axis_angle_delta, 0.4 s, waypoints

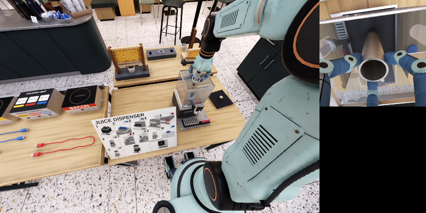R 419 -77 312, 1 -1 -100, 79 -61 2, 37, tips 0 -26 146, 24 13 146, -23 13 146. Base. Camera 40 197 739, 50 -10 -86, -19 -98 0

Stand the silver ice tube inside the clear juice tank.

position: 0.0 0.0 0.0; rotation: 0.01 -0.01 -1.00 46.3; gripper: 2.2; thumb: 0.0 1.7 -0.7; index: -2.0 -1.3 -1.0; middle: 1.9 -1.2 -0.9
